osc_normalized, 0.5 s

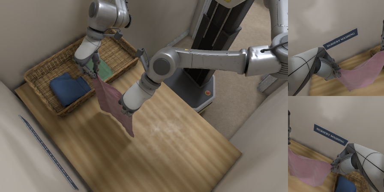R 816 57 368, -1 20 -98, 100 9 1, 0, tips 17 42 136, 27 54 136, 6 51 135, -11 51 132. L 788 249 377, 3 -17 -99, -98 -21 1, 0, tips 17 -40 136, 24 -54 135, 6 -52 136, -11 -51 131. Base. Camera 967 524 1089, -31 -34 -89, -80 59 6

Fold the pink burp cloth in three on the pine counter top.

[-0.022, -0.020, 0.037, -0.078, 0.006, 0.059, 0.99, 0.001, -0.006, 0.003, 0.000, 0.000, 0.000, 0.000, 0.000, 0.000, 0.000, 0.000, 0.000, -0.005, -0.009, -0.022, 0.039, -0.008, -0.116, 1.00, 0.000, 0.000, 0.000, 0.000, 0.000, 0.000, 0.000, 0.000, 0.000, 0.000, 0.000, 0.000, 0.000, 0.000, 0.000]
